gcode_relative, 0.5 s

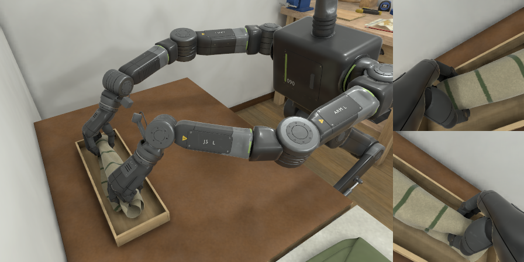R 757 -173 37, 0 14 -99, 100 9 1, 13, tips 16 28 124, 24 55 125, 7 57 128, -10 43 56, -22 42 51. L 750 35 37, 2 -14 -99, -100 -9 -1, 28, tips 13 -18 124, 24 -66 125, 7 -57 124, -10 -43 56, -22 -42 51. Base. Camera 822 562 619, -38 -70 -60, -87 50 -3

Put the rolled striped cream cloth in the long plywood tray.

T1 G91 G1 X-7.0 Y0.3 Z-6.9 A-0.3 B0.4 C-0.1 S0.5
T2 G91 G1 X-7.5 Y0.2 Z-6.9 A0.0 B0.5 C0.0 S12.4
